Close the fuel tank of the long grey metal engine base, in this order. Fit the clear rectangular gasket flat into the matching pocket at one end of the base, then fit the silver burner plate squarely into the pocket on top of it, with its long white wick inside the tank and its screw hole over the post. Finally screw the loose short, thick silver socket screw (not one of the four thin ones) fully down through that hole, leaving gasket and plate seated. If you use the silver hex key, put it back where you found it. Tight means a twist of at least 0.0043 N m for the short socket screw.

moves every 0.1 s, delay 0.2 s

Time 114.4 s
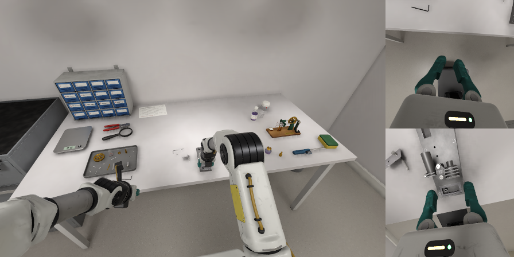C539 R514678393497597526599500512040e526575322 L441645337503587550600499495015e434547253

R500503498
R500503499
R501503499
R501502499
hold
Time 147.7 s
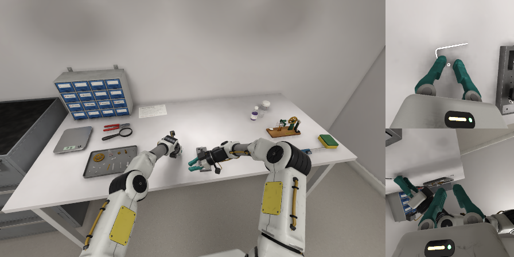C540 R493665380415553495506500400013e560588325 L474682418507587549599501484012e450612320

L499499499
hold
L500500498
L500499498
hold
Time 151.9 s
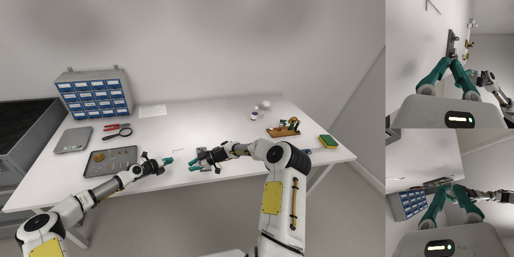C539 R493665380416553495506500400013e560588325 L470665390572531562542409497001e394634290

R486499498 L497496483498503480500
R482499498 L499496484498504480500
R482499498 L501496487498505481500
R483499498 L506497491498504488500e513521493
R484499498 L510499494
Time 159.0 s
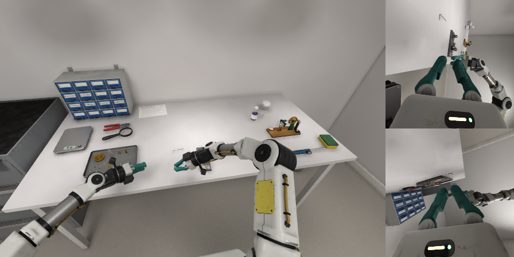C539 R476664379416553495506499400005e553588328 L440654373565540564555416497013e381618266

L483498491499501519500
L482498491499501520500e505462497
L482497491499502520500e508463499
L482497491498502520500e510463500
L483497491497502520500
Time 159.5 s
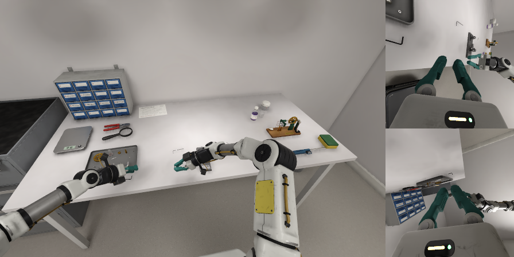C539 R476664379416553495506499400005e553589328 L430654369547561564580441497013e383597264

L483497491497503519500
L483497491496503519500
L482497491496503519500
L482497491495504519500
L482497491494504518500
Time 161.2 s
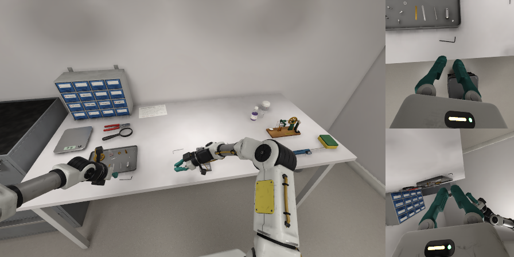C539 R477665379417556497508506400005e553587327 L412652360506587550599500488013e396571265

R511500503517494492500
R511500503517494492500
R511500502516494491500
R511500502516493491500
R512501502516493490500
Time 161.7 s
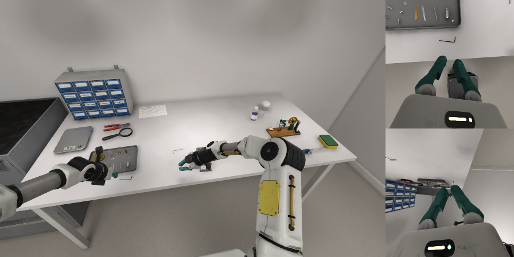C539 R483665381425566508521535408005e555581324 L412652360506587550599500488013e396571265

R512500503516493490500
R512500503515492489500
R511500502515492489500
R511500502514492489500
R511500502514492489500
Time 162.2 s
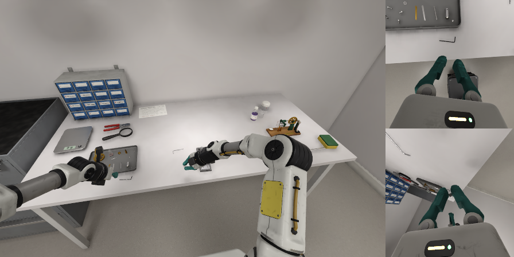C539 R489666383437575519540553425005e554576321 L412652360506587550599500488013e396571265

R511500502513491488500
R511500502513491488500
R512499503513491487500
R512499502512491487500
R512500502511491487500
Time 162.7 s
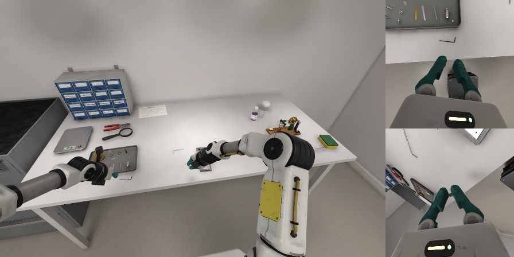C539 R494667384449581529562558447005e551572318 L412652360506587550599500488013e396571265

R511500502511491487500
R511500502511491486500
R512499502510491485500
R512499502509490485500
R512499502509490485500
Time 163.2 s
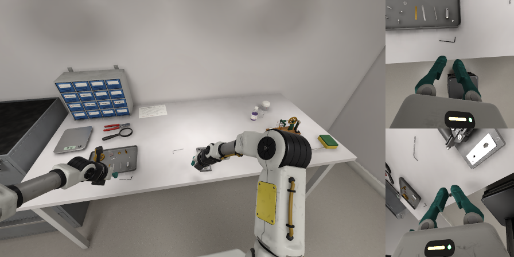C539 R500667386464585539583548471005e544567316 L412652360506587550599500488013e396571265

R512500503508490485500
R511499503508490485500
R512499502507490484500
R512499502507491484500
R511500502507491484500
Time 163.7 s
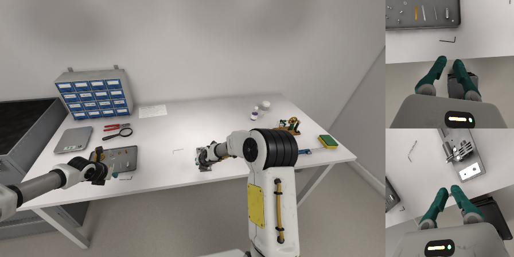C539 R506667387479586546596527494005e534564313 L412652360506587550599500488013e396571265

R510502503506491484500
R509506505504493487500
R506510507502496492500
R503516509501498496500
R501519509
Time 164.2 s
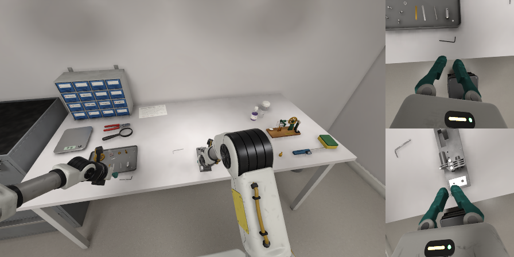C539 R511669390493585552599501510005e522565313 L412652360506587550599500488013e396571266

R500517507
R500512504
R500508501
R500505500
hold
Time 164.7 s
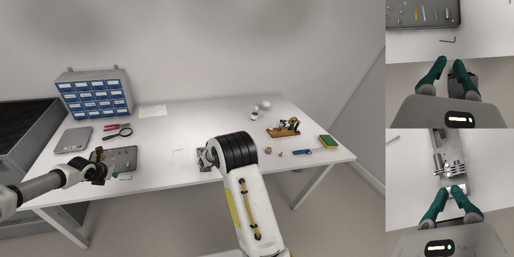C539 R511677393495585553599499511005e520571318 L412652360506587550599500488013e396571265

R501500499
hold
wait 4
R501501500
R500502500
R500502500
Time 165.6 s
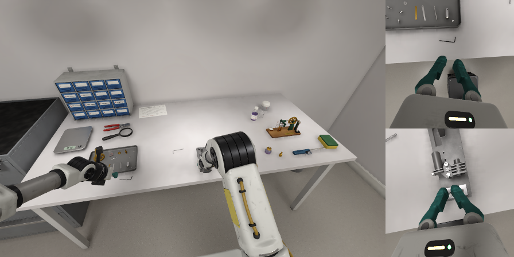C539 R511678394495585553599499511005e520572319 L412652360506587550599500488013e396571265

R500502500
R501501500
hold
hold
hold
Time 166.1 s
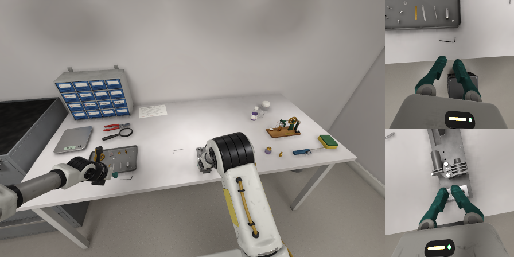C539 R511680394495585553599499511005e520573319 L412652360506587550599500488013e396571265

hold
R501500499
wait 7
R500499500
hold
hold
hold
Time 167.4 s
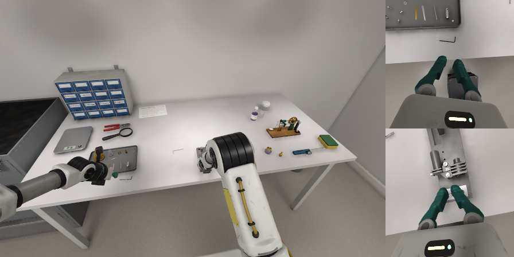C539 R511680394495585553599499511005e520573319 L412652360506587550599500488013e396571265

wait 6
R500500499
hold
R501500499
R501500499
hold
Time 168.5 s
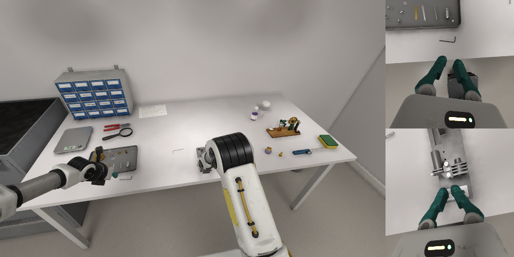C539 R511680394495585553599499511005e520573320 L412652360506587550599500488013e396571265

hold
hold
hold
hold
hold
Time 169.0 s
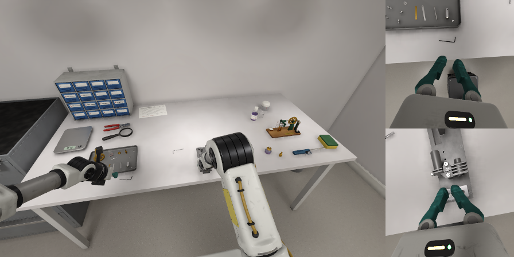C539 R511680394495585553599499511005e519573320 L412652360506587550599500488013e396571265

hold
hold
R501499499
hold
R501499500
R501499500
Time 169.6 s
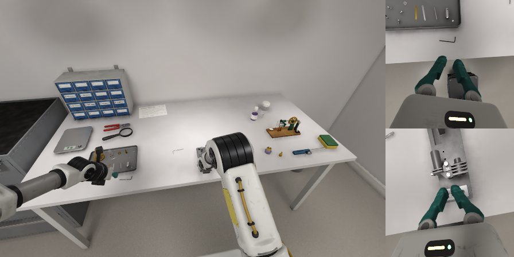C539 R511680394495585553599499511005e520573319 L412652360506587550599500488013e396571265

hold
hold
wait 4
R501500499
hold
R501501499
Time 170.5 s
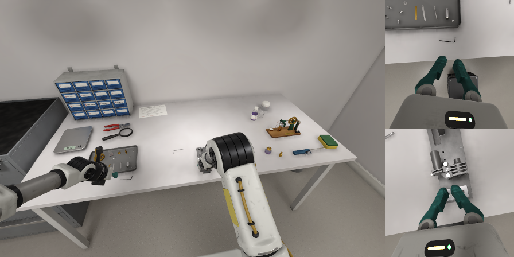C539 R511680394495585553599499511005e520573320 L412652360506587550599500488013e396571265

hold
hold
L501499500
hold
hold
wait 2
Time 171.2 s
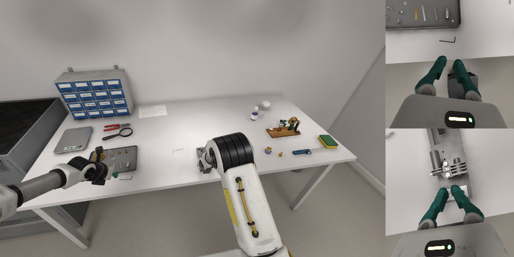C539 R511680394494585553599499511005e520573320 L412652360506587550599500488013e396571266

hold
hold
R501500499500500500506
hold
hold
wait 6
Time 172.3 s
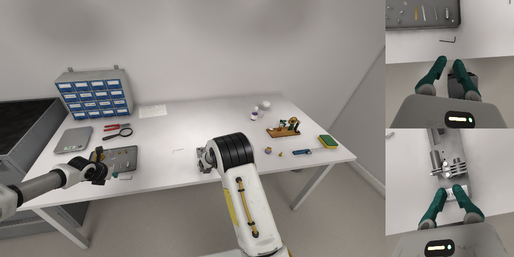C539 R511680394495585553599499511011e520573320 L412652361506587550599500488013e396571266

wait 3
R500497500
R500493499499500499500
R501493499493500499500
R501496497485500499500
R501498497481500498500
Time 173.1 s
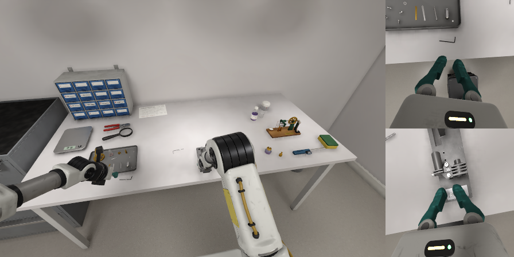C539 R511679394495587549599499511012e521572319 L412652360506587550599500488013e397571266

R502499497481500498500
R501499497481501498500
R501499497480501499500
R501499497480500499500
R501499497482500499500
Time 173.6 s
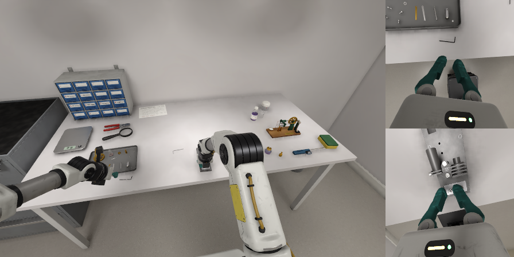C539 R511678393499598517599499511012e527577324 L412652360506587550599500488013e396571265

R500499497489500499500
hold
hold
R501499499500500500500
hold
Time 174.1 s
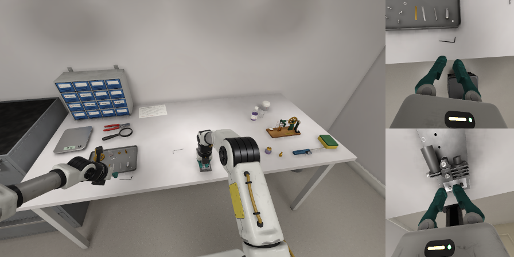C539 R511678392500600500599500511012e528583327 L412652360506587550599500488013e396571265

hold
hold
R501499499500500500488
hold
hold
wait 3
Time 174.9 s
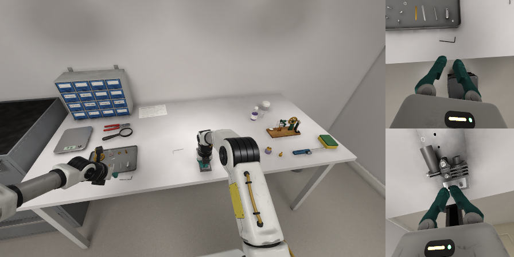C539 R512678392500600500599500511000e528583327 L412652360506587550599500488013e396571265

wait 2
R501502500
R501504501500496500500
R501503501500479500500e508506504
R501501500500461500500
R501499499500451500500
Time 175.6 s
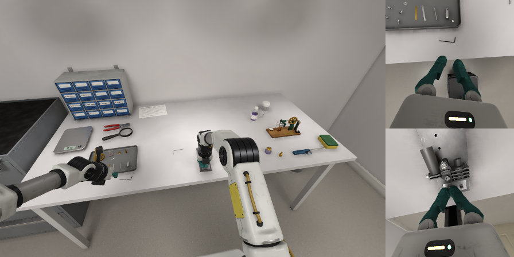C539 R512679392500600500597500523000e529584328 L412652360506587550599500488013e396571265

R501499499500449500500
R501499499500449500500
R500499499500449500500
R500499499500449500500
R501500499500449500500
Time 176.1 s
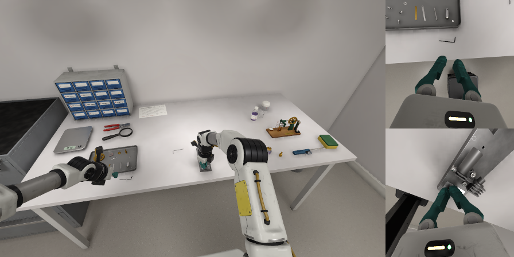C539 R512679392500600500541500591000e535585329 L412652360506587550599500488013e396571265

R501500499500448500500
R500499499500449501500
R500499500500450500500e505504501
R501499499500450500500e499502501
R501499499500449500500e498501500
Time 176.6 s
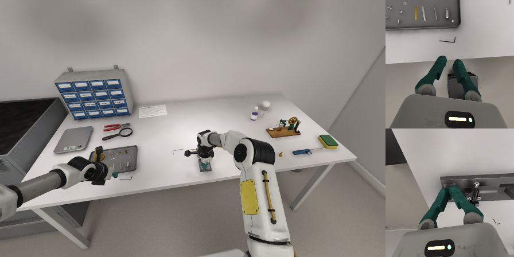C539 R512679392500600500452500588000e539587330 L412652360506587550599500488013e396571265

R501499499500449500500e499501500
R500499499500448500500
R500499499500452500500
R501502499500469500500
R501504499500492500500
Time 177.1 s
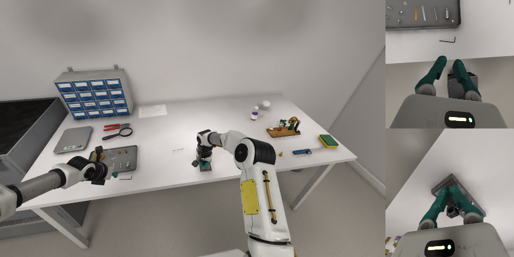C539 R512679392500600500401500515000e540588330 L412651360506587550599500488013e396571265

R501504500500521500500
R501504500500543501500
R501503500500554500500
R501503500500557500500
R501503500500557500500
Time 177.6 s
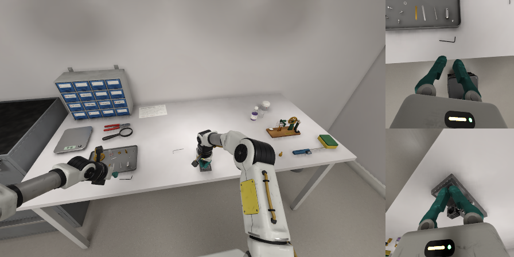C539 R512679393500600500415500552000e538587331 L412651361506587550599500488013e396571266

R501503500500557500500
R500503500500557499500
R500503500500557499500
R500503500500557500500
R501503500501558500500
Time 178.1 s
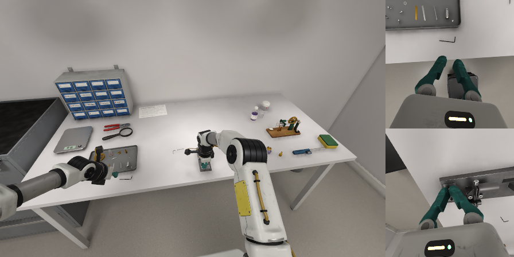C539 R512679393500600500498500600000e532585330 L412651361506587550599500488013e396571266

R501503500501557500500
R501503500500556500500
R501503500500556500500
R501503500500558500500
R501503500501557500500
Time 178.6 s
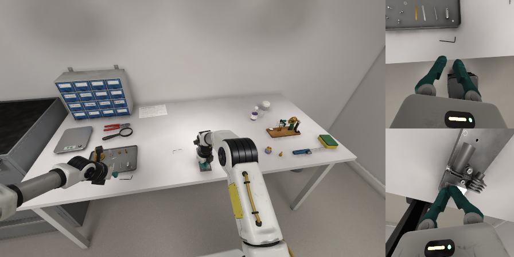C539 R512679393500600500584500555000e526584328 L412651361506587550599500488013e396571266

R501503500501557500500
R501503501500558500500
R501503500500557500500
R501503500501556500500
R501503500501557500500
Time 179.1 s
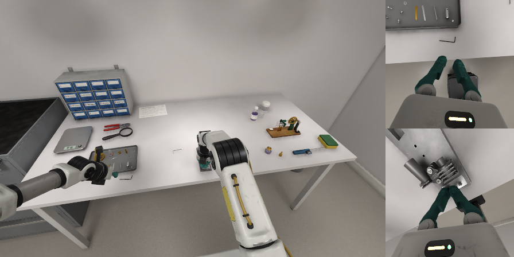C539 R512680393500600500591499457000e520585327 L412651361506587550599500488013e396571266

R501502500500557500500
R501502500500557500500
R501502500501557500500
R501502500501557500500
R501502500501557500500
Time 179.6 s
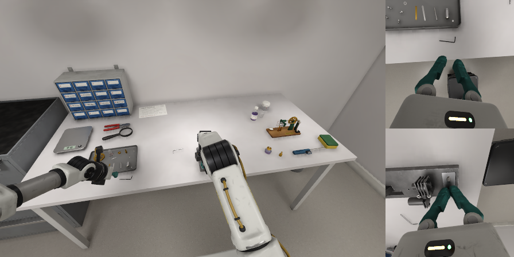C539 R512680393500600500512499401000e514586326 L412651361506587550599500488013e396571266

R501502500500557500500
R501502499500557500500
R501502499501554500500e496503501
R501502499501535500500
hold
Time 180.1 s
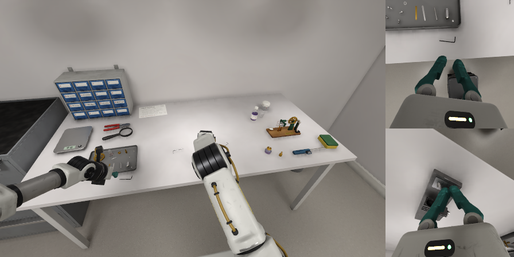C539 R512680392500600500424500435000e510588325 L412651361506587550599500488013e397571266

hold
hold
R501500499
R501497499500497500500
R501497499500478500500
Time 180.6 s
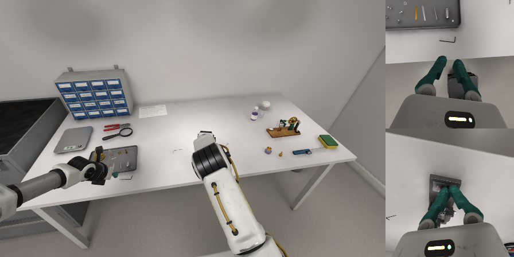C539 R512680392500600500417500445000e510588324 L412652360506587550599500488013e396571266

R500498499500458500500
R501499499500447500500
R501498500500444500500
R501499500500445500500
R501499500500445500500
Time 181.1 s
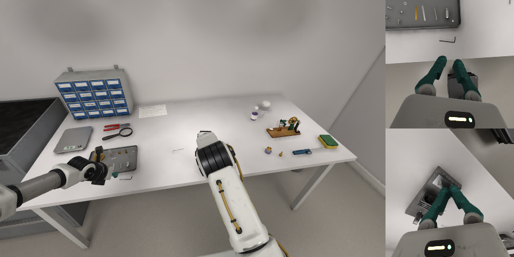C539 R512679392500600500473500404000e513586325 L412651360506587550599500488013e396571265

R501499499500444500500
R501499499500444500500
R501499499500444500500
R501499499500444500500
R500500499499444500500
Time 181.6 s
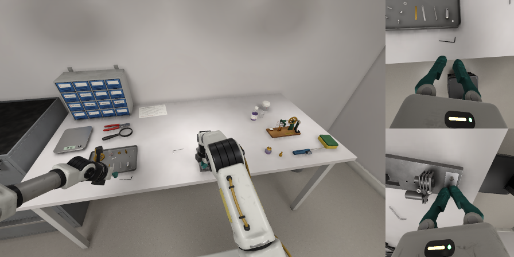C539 R512679392501600500567500426000e519584326 L412652360506587550599500488013e396571265

R500500499499445500500
R501499499500444500500
R501499499500444500500
R501499499500444500500
R501500499500445500500
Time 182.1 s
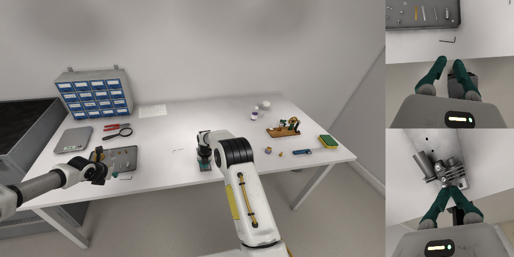C539 R512679392500600500598500519000e525584327 L412652360506587550599500488013e396571265

R501500499500445500500
R500500499499444500500
R500499499499444500500
R501499499500444500500
R501499500500444500500
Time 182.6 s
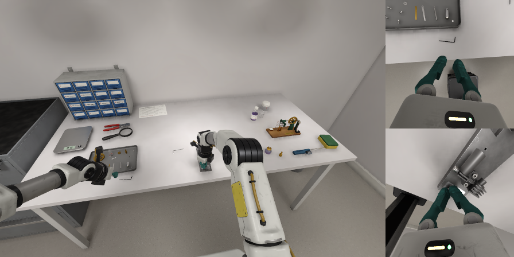C539 R512679392500600500536500593000e532585329 L412652360506587550599500488013e396571265

R501499499500445500500
R501499499500445501500
R500499499500444501500
R500499499500444500500
R501500499500448500500e505504502
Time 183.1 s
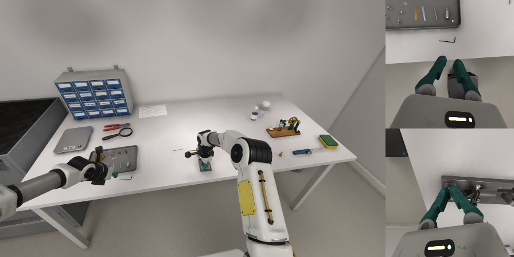C539 R512679392500600500440500580000e538586330 L412652360506587550599500488013e396571265

R501502499500467500500
R500504499500491500500
R500503499500521500500
R500503499500543500500
R500503499500554500500
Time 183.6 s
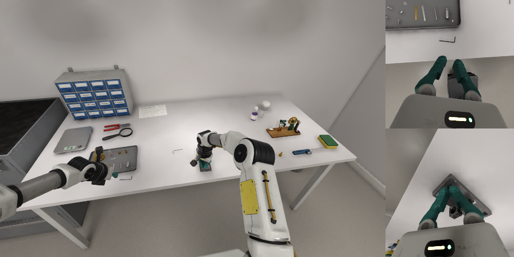C539 R512680393500600500415500552000e538588330 L412652361506587550599500488013e396571266

R500503500500557500500
R500503500500557500500
R501503500500557500500
R501503500500557500500
R501503500500558500500
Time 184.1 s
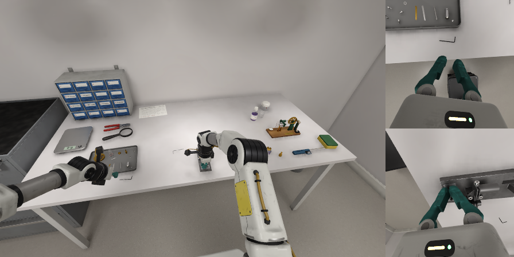C539 R512680393500600500496500600000e533586330 L412652361506587550599500488013e396571266

R501503500501557500500
R501502500500557500500
R501502500500557500500
R501502500500558500500
R501502500500557500500
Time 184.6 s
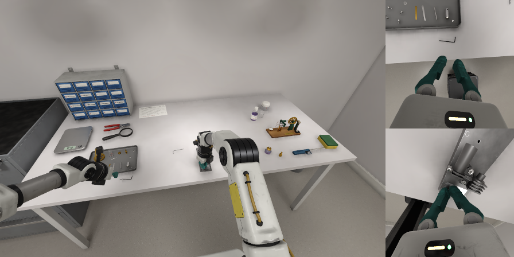C539 R512680393500600500582500557000e527585328 L412652361506587550599500488013e396571266

R501502500500557500500
R501502500500557500500
R501502500500557500500
R501502499500557500500
R501502499501557500500
